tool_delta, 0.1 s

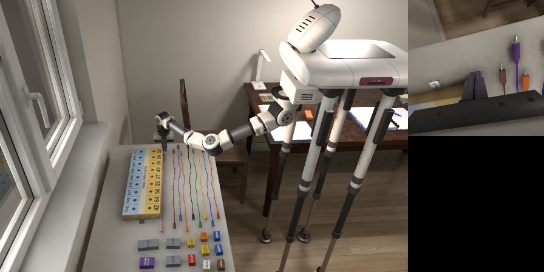R -206 1133 1508, -1 100 5, 100 1 9, 2. Base. Camera 1907, 1 56 83, 100 -2 0

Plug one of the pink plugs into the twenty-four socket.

R500503500500500500498
